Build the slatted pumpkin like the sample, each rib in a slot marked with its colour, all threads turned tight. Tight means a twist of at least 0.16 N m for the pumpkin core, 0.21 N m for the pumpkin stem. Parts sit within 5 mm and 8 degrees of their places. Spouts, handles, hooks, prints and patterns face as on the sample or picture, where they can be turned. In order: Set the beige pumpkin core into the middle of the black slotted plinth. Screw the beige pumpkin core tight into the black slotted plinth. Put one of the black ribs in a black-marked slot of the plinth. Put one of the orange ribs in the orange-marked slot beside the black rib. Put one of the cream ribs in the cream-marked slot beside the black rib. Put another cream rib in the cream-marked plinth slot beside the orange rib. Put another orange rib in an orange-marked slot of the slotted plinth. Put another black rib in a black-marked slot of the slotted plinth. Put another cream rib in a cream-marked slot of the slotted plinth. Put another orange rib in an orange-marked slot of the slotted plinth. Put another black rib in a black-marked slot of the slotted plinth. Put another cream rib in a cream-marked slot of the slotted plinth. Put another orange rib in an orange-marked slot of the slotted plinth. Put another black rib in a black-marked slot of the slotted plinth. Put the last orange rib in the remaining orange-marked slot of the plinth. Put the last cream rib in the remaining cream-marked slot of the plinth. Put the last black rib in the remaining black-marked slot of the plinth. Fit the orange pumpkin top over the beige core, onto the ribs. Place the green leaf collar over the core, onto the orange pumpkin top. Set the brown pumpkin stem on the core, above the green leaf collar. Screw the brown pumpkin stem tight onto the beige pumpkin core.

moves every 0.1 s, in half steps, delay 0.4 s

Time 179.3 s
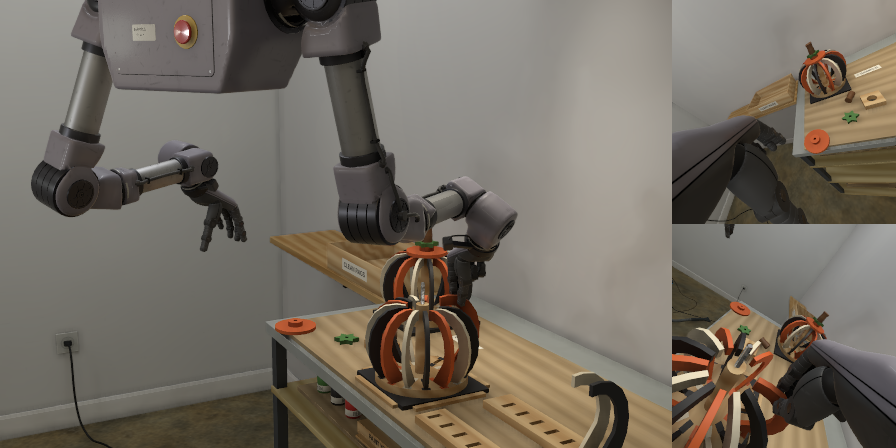C512 R560625654498600508480492598002t514537624i521554626m505554625r488543556l472540551e513565570 L436608708500600500442500419096t515512623i526395624m505394625r484394622l460398603e379562619

R500500502498510506500
R500500502497518510500
R500500502499514508500
R500502500500506504500
R500506500
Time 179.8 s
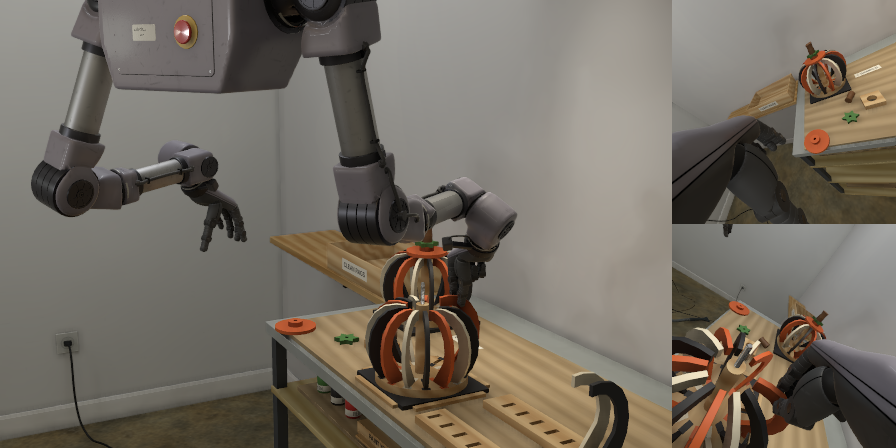C512 R560625654498600507481492598002t514537624i521554626m505554625r488543556l472540551e513565570 L436608708500600500442500419096t515512623i526395624m505394625r484394622l460398603e379562619

R500508502
R500510502
R500510500
R500510500t507535482m500485491
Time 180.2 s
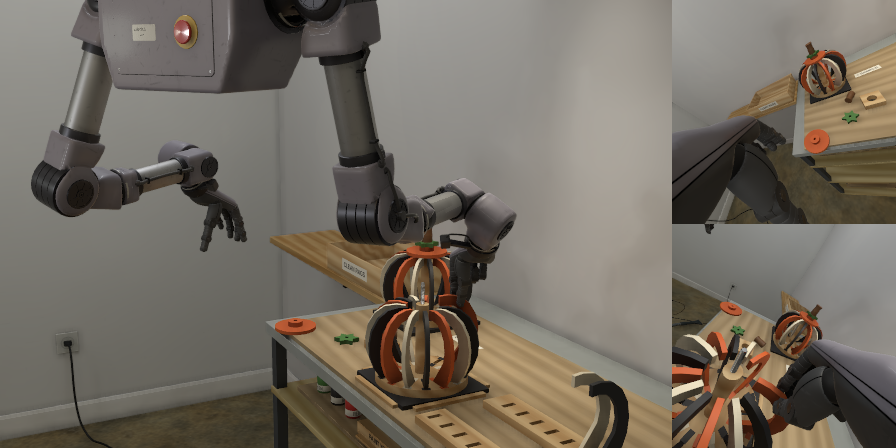C512 R560626654493600507490493599002t514537624i521554626m505554625r488543556l472540551e513565570 L436608708500600500442500419096t515512623i526395624m505394625r484394622l460398603e379562619

R500510500
R500508500
R500508500t505527488i499484493m500488494
R500506500t502510497i500494498m500496498
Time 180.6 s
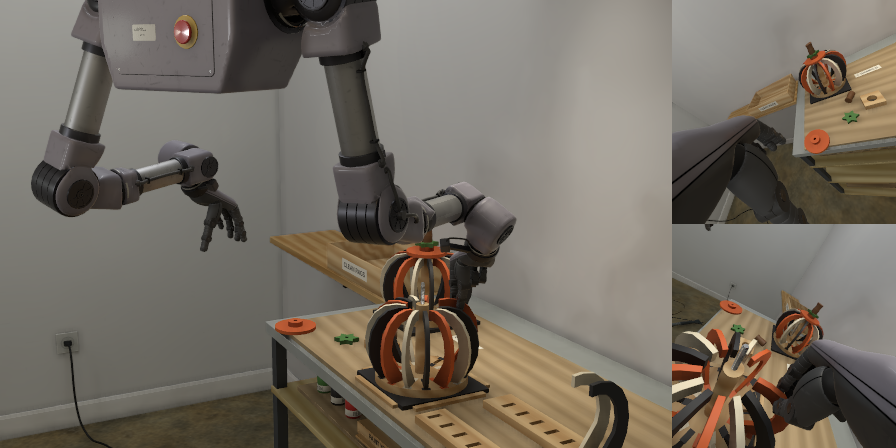C512 R560628654494600507490493599002t514537624i521554626m505554625r488543556l472540551e513565571 L436608708500600500442500419096t515512623i526395624m505394625r484394622l460398603e379562619

R500504500t500499500i500501500m500501500
R500502502
Ri500501500m500501500
R500500504t500500499
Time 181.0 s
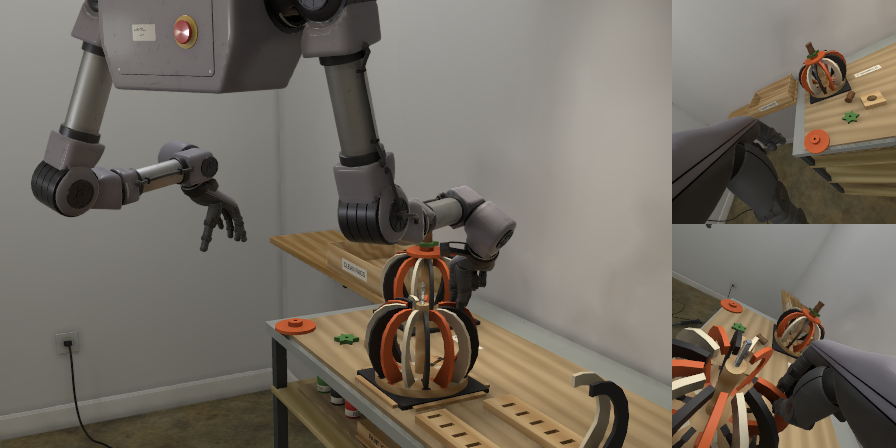C512 R560630654493600507490493599002t514537624i521554626m505554625r488543556l472540551e513565571 L436608708500600500442500419096t515512623i526395624m505394625r484394622l460398603e379562619

Rt500498500i500503500m500503500
Rt500495499i501507499m500506499r500499503l500499502
Rt501496500m500506500r500498506l501498505
Rt501498500i500504499m500503500r500498508l501498507
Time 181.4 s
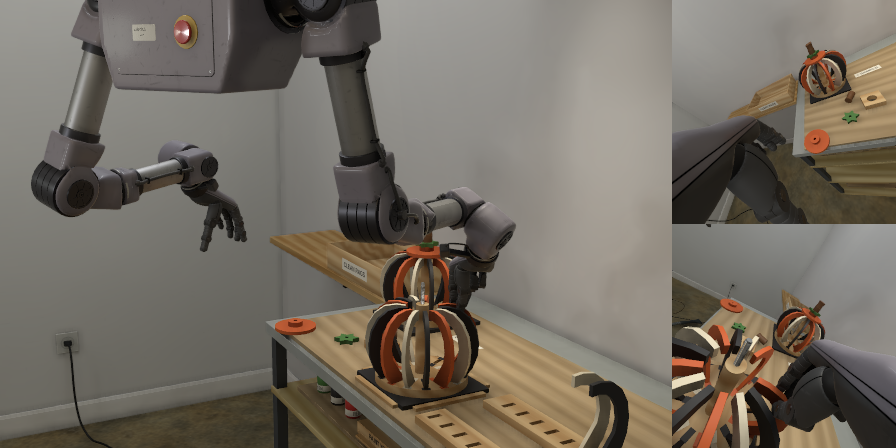C512 R560630654494600507490493599006t514535625i521556627m505556625r488543556l472540551e513565572 L436608708500600500442500419096t515512623i526395624m505394625r484394622l460398603e379562619

Rt501501501
Ri500499500r500499504l500500504
R500496500t500502500l500500502
R500482498r500500502
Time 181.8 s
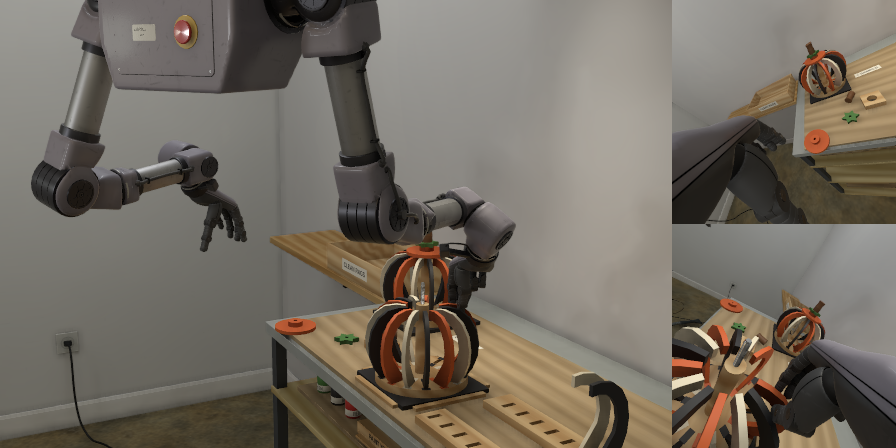C512 R560630654494600507490493599016t515531624i522562626m505562625r488541560l473538554e513565572 L436608708500600500442500419096t515512623i526395624m505394625r484394622l460398603e379562619

R502466496t500499500i500501500m500501500l500500501
R511464489500498500500t500498500i500502500m500502500
R520468476500494500500
R534472453498492498500
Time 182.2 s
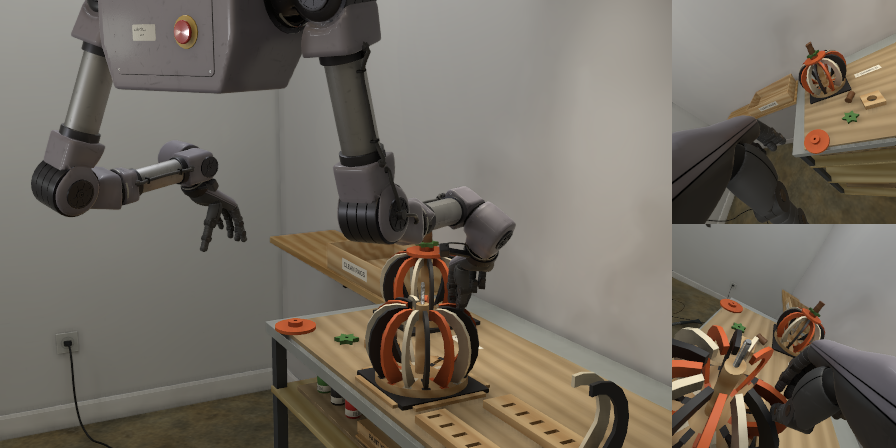C512 R560629654493600507490493599014t515532625i522561625m505561625r489540565l473538559e513565572 L436608708500600500442500419096t515512623i526395624m505394625r484394622l460398603e379562619

R541470433498490498500
R549474416498490498500
R552480406498490500500
R554488396498492500500
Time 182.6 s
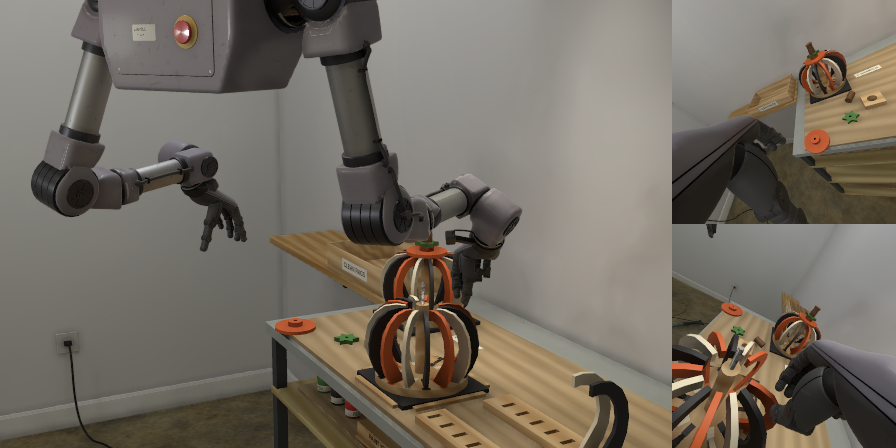C512 R563622651494600507487493599018t515531624i522563625m505563625r489540566l473538560e515565569 L436608708500600500442500419096t515512623i526395624m505394625r484394622l460398603e379562619

R553494394500492498500
R551498394500492498500
R550504396498492498500
R552506396498494498500
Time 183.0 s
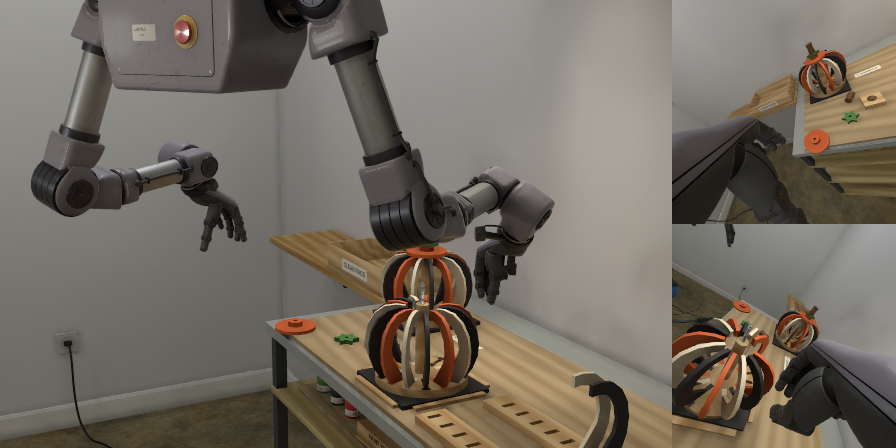C512 R573618633495600504481495598018t515531624i522563625m505563625r489540566l473538560e525562553 L436608708500600500442500419096t515512623i526395624m505394625r484394622l460398603e379562619

R551510394498494498500
R548514396498492498500
R546518397498490498500
R546520397498490498500
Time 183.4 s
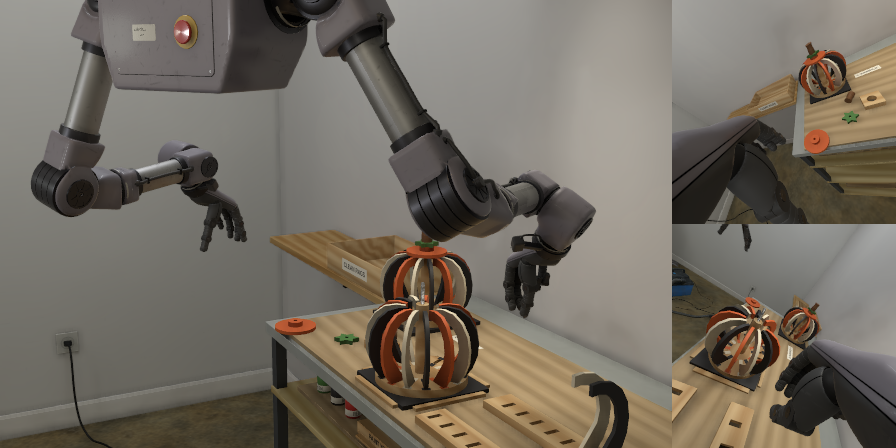C512 R583617612497600504475496597018t515531624i522563625m505563625r489540566l473538560e537553534 L436608708500600500442500419096t515512623i526395624m505394625r484394622l460398603e379562620

R544524401498488498500
R539524417500486498500
R534524430500486500500
R524526450498484500500
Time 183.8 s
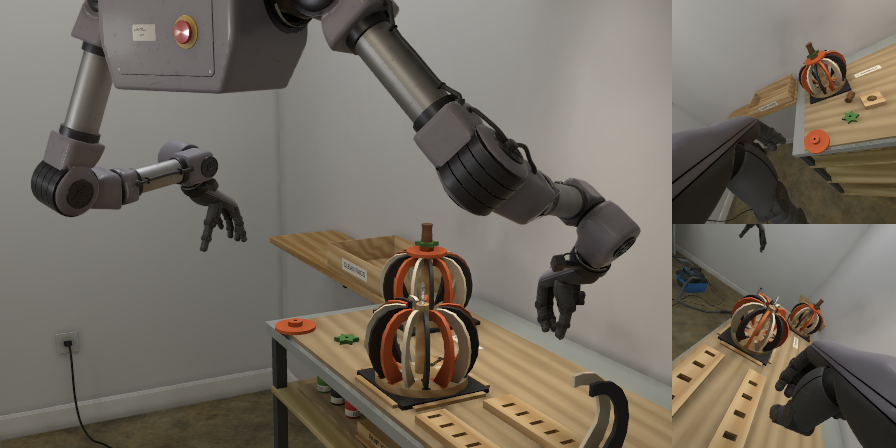C512 R594620591498600503469497595018t515530624i522563625m505563625r489540566l473538560e546541522 L436608708500600500442500419096t515512623i526395624m505394625r484394622l460398603e379562619

R517532467498482498500
R507536485
R502536494498494500500
R500524500
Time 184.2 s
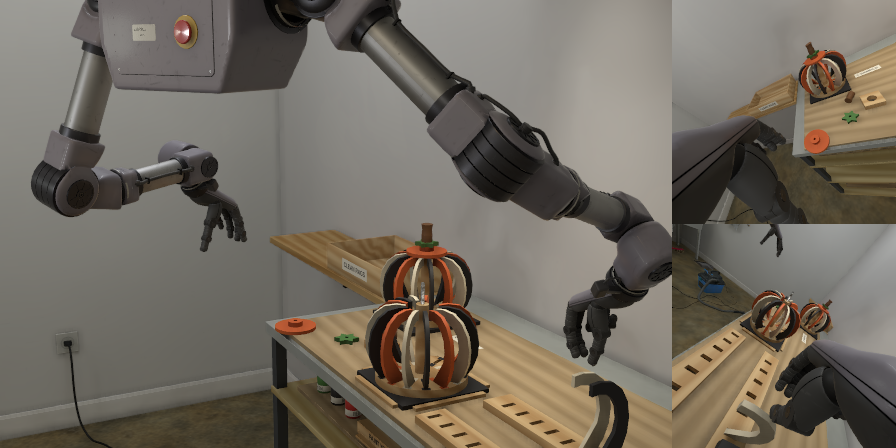C512 R601625574499600503461497592018t515530624i522563625m505563625r489540566l473538560e552537522 L436608708500600500442500419096t515512623i526395624m505394625r484394622l460398603e379562619

hold
hold
hold
Rt500502500i500498500m500499500
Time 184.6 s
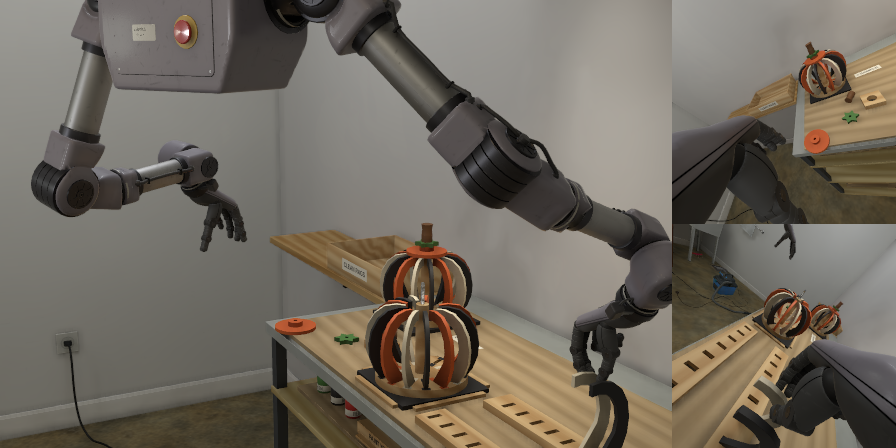C512 R603632571499600502454498589018t515530624i522563625m505563625r489540566l473538560e553540530 L436608708500600500442500419096t515512623i526395624m505394625r484394622l460398603e379562619

R500500502t500506500i499494500m500495500
hold
Rt500505500i499494500m500495500
Rt500505500i499494500m500495500
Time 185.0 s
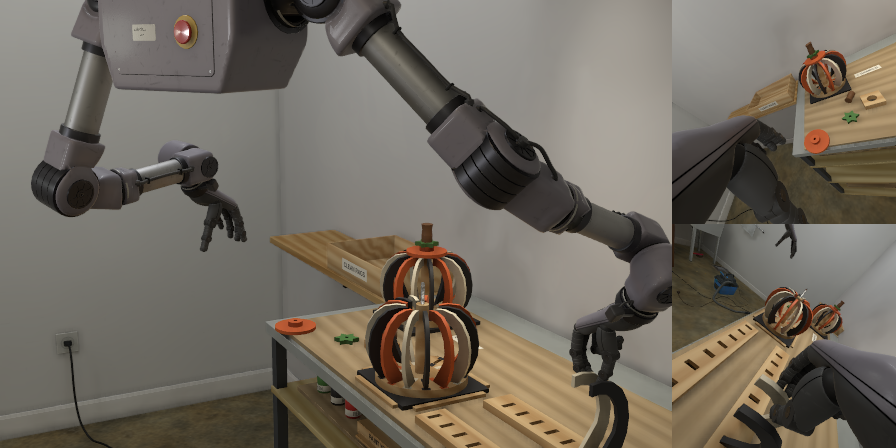C512 R603633571499600502454498589018t515530624i522563625m505563625r489540566l473538560e553541532 L436608708500600500442500419096t515512623i526395624m505394625r484394622l460398603e379562619

R500498500t500505500i499494500m500495500
R500482500t500500499i500499499m500495500
R498466502t501509496i500494497m500497498
R497462510t503524490i499488495m500492495r500500497l500500498
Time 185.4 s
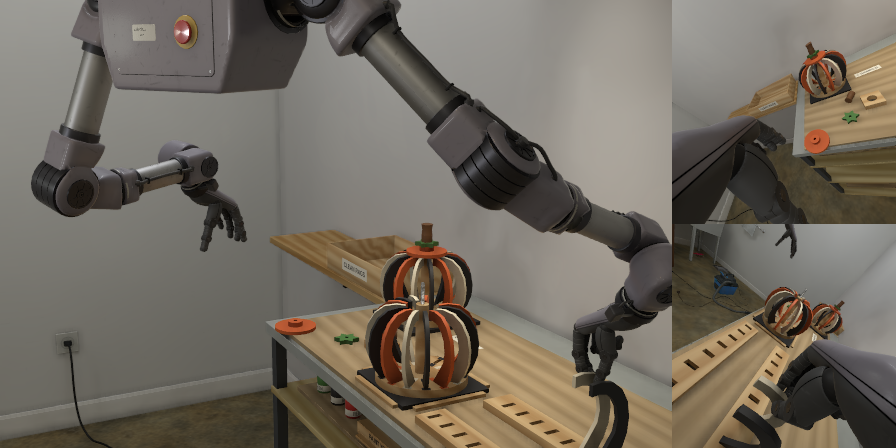C512 R603633571499600501454498589007t515536625i521557626m505558625r489540566l473538560e553541532 L436608708500600500442500419096t515512623i526395624m505394625r484394622l460398603e379562619

R494468524t505536483i499482492m500487492
R491474543t505536481i498480491m500485491r500500497l500500497
R489476559t505535482r500500497
R485476583502498500500t505534482r500500497l500500498
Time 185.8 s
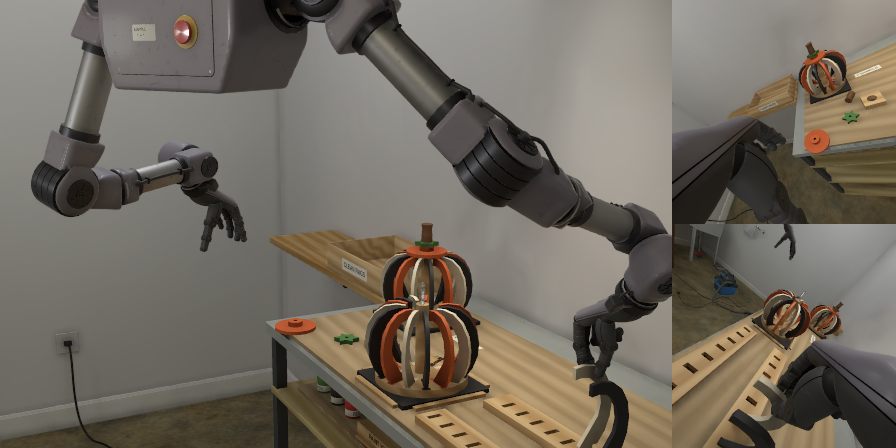C512 R603628571499600501454499589004t515536624i521555625m505555625r489540566l473538560e553540528 L436608708500600500442500419096t515512623i526395624m505394625r484394622l460398603e379562619

R482474599l500500498
R479474609502498502500r500500497l500500498
R479476615502498502500
R481478615502496502500m500484491r500501497l500501498
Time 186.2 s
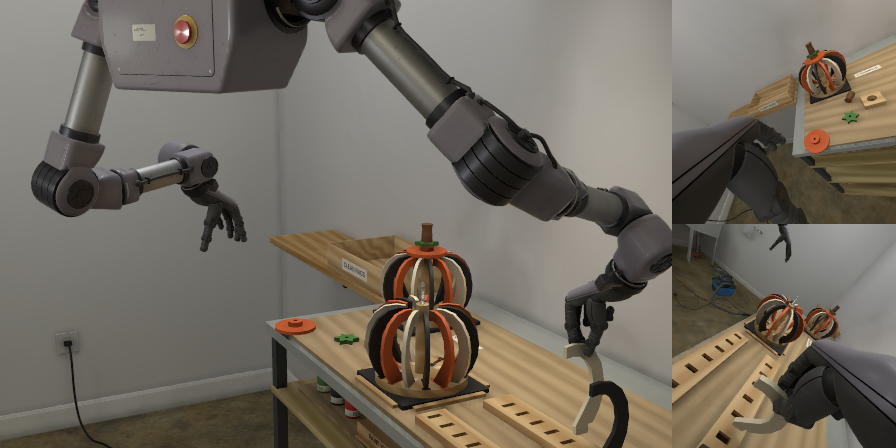C512 R601623581499600501454499589002t514539624i521555626m505555625r489540562l473538557e552539526 L436608708500600500442500419096t515512623i526395624m505394625r484394622l460398603e379562619

R480480619
R481484617502496500500
R478486619r500501499l500501498
R477490615502498502500
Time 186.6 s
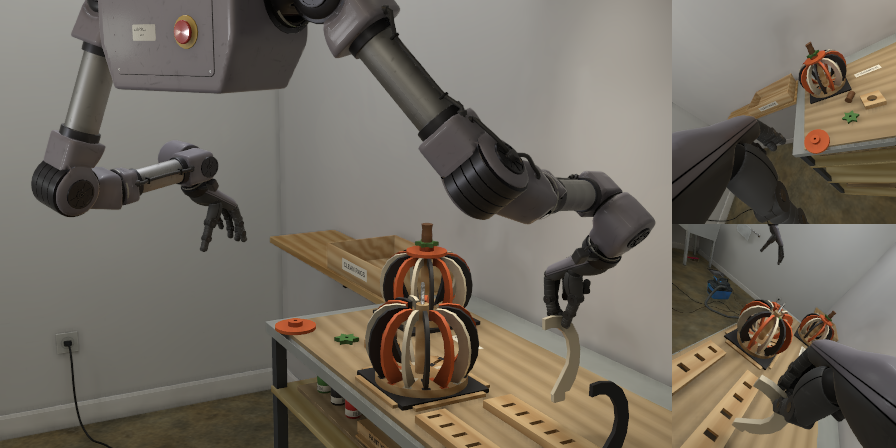C512 R597618603498600502452497588002t514539624i521555626m505555625r489540559l473538554e550545536 L436608708500600500442500419096t515512623i526395624m505394625r484394622l460398603e379562619

R477492615502496502500
R473496614t506534483r500501499l500501499
R467500612502496500500
R455508609
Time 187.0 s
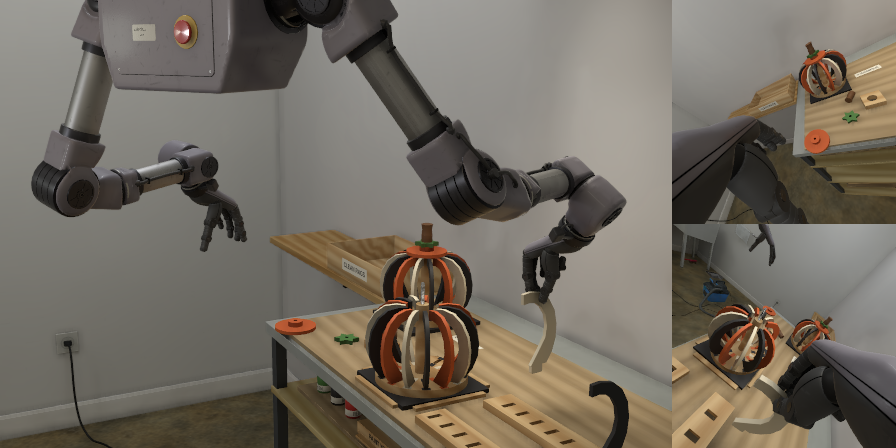C512 R592615627497600503450496587002t514539624i521555626m505555625r488542557l472539552e547552555 L436608708500600500442500419096t515512623i526395624m505394625r484394622l460398603e379562619

R444514598502496500500
R424524572
R408532545500498500500
R405534512500498502500
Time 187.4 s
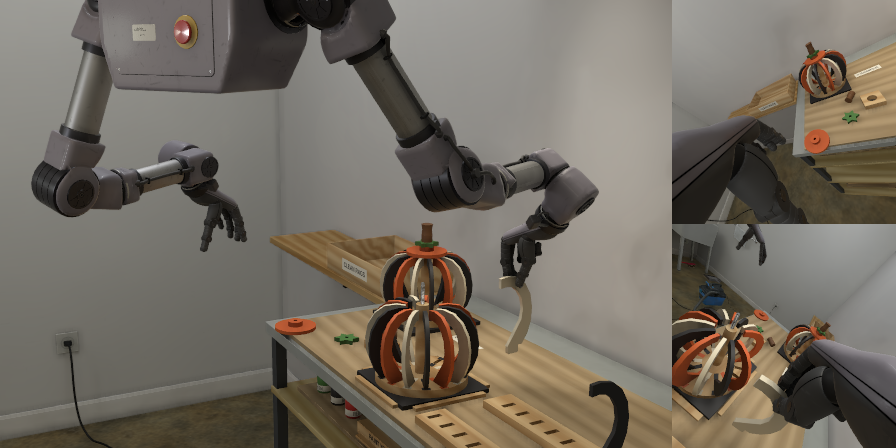C512 R586614650496600505448494585002t515539624i521555626m505555625r488543556l472540551e543553577 L436608708500600500442500419096t515512623i526395624m505394625r484394622l460398603e379562619

R420526494
R441522485502496500500
R457522487502496500500
R479516492
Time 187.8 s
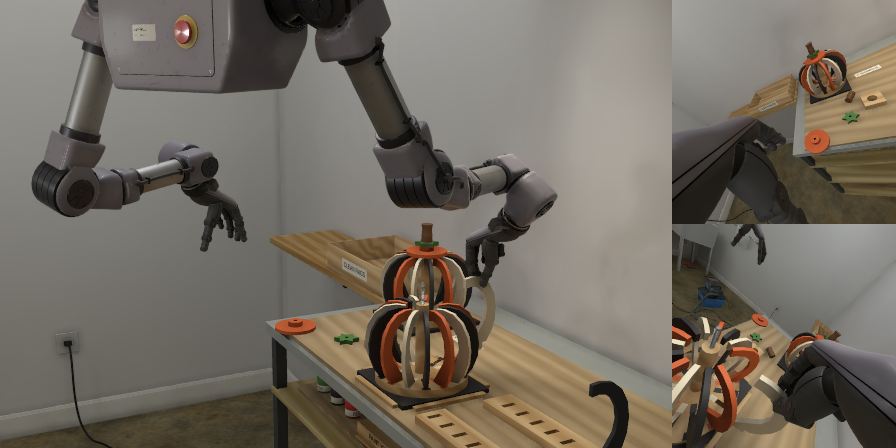C512 R570620664495600505446493584002t515539624i521555626m505555625r488543556l472540551e533554589 L435608708500600500442500419096t515512623i526395624m505394625r484394622l460398603e379562619

R492512497500498502500
hold
hold
hold
